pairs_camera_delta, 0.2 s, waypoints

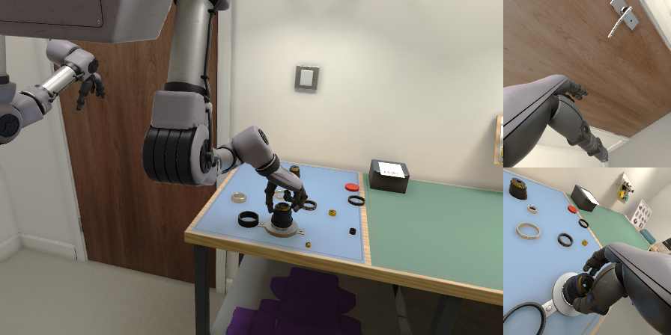R 87 109 950, -5 92 39, 95 -7 29, 54, tips 14 12 124, 24 81 126, 5 81 125, -12 42 60, -28 40 54. L -559 -233 1194, -29 75 59, -24 54 -81, 96, tips 15 12 123, 26 -105 124, 5 -106 125, -16 -106 122, -40 -102 103. Base. Camera 544, 5 -91 -40

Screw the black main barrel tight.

R: position x=+0 y=+0 z=-1 rotation rx=+1.9 ry=-25.8 rz=-11.1 thumb thumb_x=+0 thumb_y=+0 thumb_z=+0 index index_x=+0 index_y=+1 index_z=+0 middle middle_x=+0 middle_y=+1 middle_z=+0 ring ring_x=+0 ring_y=-1 ring_z=+5 little little_x=+0 little_y=-1 little_z=+4 | L: position x=+1 y=+0 z=+0 | base forward=+0 left=-1 turn_left=+0.0
